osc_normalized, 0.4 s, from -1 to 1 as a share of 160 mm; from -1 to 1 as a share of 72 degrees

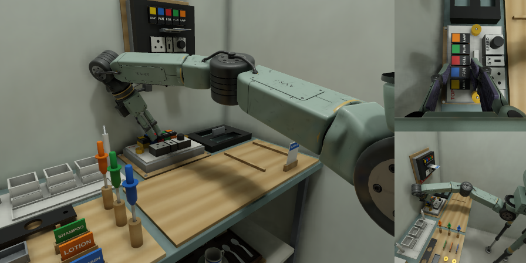R 900 55 87, 6 -48 -88, -99 -12 0, 44. Base. Camera 174 327 343, 80 -50 -32, -54 -84 -1

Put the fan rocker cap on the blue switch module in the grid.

[0.007, -0.005, -0.122, 0.002, 0.009, 0.000, 0.43, 0.000, 0.000, 0.000]
